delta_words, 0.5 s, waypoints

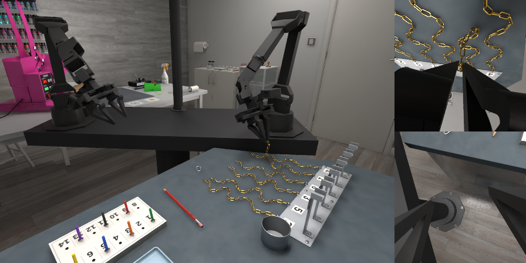R -254 218 662, 57 82 -11, -23 2 -97, 66. L 222 290 658, 34 81 -48, 82 -1 57, 6. Camera 1180, 0 37 93, 100 0 0

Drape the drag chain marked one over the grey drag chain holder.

R right 0 tipaway 0 L right 79 up 57 near 52 cw 7 close 6
